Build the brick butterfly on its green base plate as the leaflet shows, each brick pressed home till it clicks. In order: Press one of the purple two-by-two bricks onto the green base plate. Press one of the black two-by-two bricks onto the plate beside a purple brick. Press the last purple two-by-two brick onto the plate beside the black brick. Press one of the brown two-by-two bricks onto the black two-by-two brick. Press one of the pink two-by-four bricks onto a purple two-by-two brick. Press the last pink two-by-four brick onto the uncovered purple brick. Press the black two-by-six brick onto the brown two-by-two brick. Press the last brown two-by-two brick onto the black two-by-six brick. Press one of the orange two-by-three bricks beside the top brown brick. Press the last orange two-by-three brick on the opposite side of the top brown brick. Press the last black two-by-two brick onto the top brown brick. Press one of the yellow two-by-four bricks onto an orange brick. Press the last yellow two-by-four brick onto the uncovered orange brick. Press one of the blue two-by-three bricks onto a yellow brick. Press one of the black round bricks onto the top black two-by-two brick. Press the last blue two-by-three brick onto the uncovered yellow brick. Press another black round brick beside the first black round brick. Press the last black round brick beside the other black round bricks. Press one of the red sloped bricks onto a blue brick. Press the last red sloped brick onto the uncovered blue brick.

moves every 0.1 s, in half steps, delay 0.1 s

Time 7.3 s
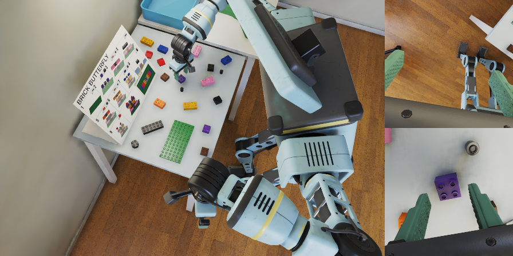C563 R499813476500600500431500428050e550727525 L515717300500600500497500600110e583666264

R500532502
R500528502
R500520500500502500468
R500512500
hold
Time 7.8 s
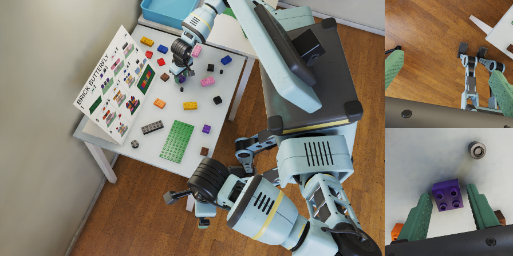C563 R499820476500600500430500428038e548730524 L515717300500600500497500600110e583666264

hold
R500496500
R500476498
R501456488500502500500
R500454453500518500500
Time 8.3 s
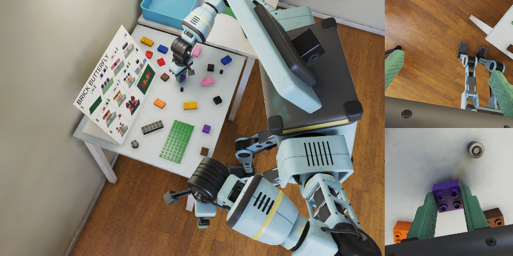C563 R499816476500600500430500428031e549729524 L515717300500600500497500600110e583666264

R501462418500536500500
R502470398502544500500e443500459
R501478394500546500500e437502450
R501486392500548500500
R503490390500550500500
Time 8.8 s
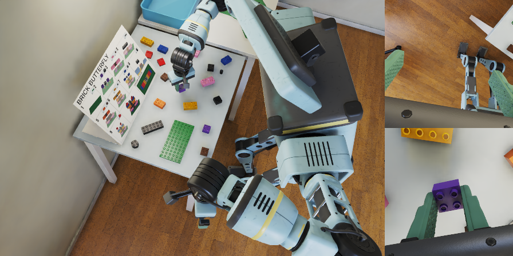C563 R499808452500600500410500457031e538729517 L515717300500600500497500600110e583666264

R503492392500548500500
R501494392500548502500
R501498392500548502500e448516417
R503500392500548500500e452516412
R503508392500548500500e460522409
